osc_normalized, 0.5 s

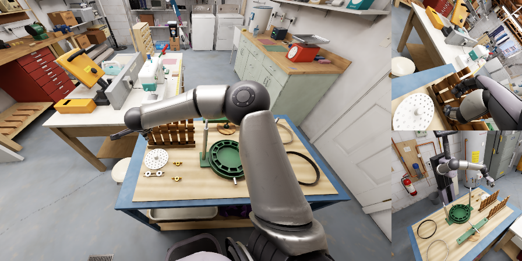R 545 77 1062, 0 0 -100, 100 2 0, 26, tips 13 21 103, 19 60 105, 5 60 104, -8 34 55. Base. Head -16 47. Camera 128 -22 1500, 65 -18 -73, -27 -96 0

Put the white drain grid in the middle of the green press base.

[-0.001, 0.000, -0.606, 0.000, 0.000, 0.000, 0.09, 0.000, 0.000, 0.000, -0.001, 0.009, -0.001, 0.000, 0.009, -0.002, 0.000, 0.000, 0.000, 0.000, 0.000, 0.000, 0.000, 0.000]
